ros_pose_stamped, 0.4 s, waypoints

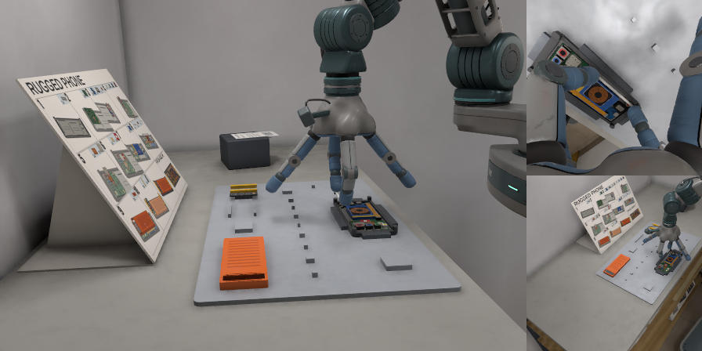R 466 114 55, 2 0 -100, 12 -99 1, 59, tips 0 -39 157, 117 0 144, 0 40 158, -117 0 145. Camera 524 933 286, 9 -97 -24, -100 -8 -4
pose: {position: {x: 0.4660, y: 0.1136, z: 0.0546}, orientation: {x: 0.998, y: 0.061, z: 0.008, w: 0.003}}
gripper: {position: 0.0595}
thumb: {thumb_x: 0.0000, thumb_y: -0.0387, thumb_z: 0.1573}
index: {index_x: 0.1171, index_y: 0.0000, index_z: 0.1442}
middle: {middle_x: 0.0000, middle_y: 0.0398, middle_z: 0.1577}
ring: {ring_x: -0.1167, ring_y: 0.0000, ring_z: 0.1446}

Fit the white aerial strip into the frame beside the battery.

pose: {position: {x: 0.4552, y: 0.1166, z: 0.0502}, orientation: {x: 0.998, y: 0.062, z: 0.004, w: 0.002}}
gripper: {position: 0.0446}
thumb: {thumb_x: 0.0000, thumb_y: -0.0366, thumb_z: 0.1568}
index: {index_x: 0.1176, index_y: 0.0000, index_z: 0.1440}
middle: {middle_x: 0.0000, middle_y: 0.0356, middle_z: 0.1567}
ring: {ring_x: -0.1158, ring_y: 0.0000, ring_z: 0.1446}
